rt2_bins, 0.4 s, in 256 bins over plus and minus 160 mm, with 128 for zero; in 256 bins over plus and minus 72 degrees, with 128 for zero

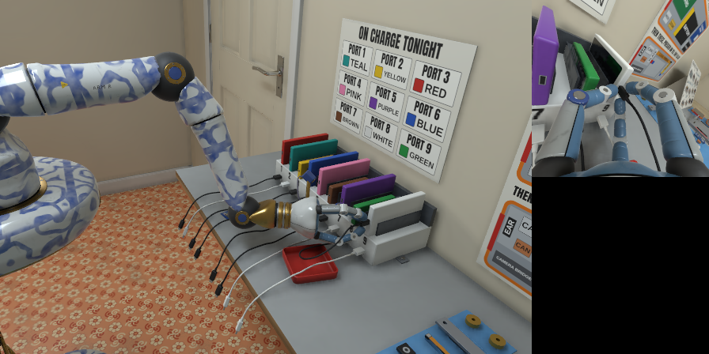R 722 -251 880, 84 -54 1, -54 -84 0, 17, tips 0 -13 146, 16 8 147, -16 8 147. Base. Camera 198 -784 1367, 42 77 -47, 89 -46 4

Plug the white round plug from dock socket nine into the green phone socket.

0 124 132 128 128 128 128 230 128 127 129 127 128 128 129 127 128 128 128 128
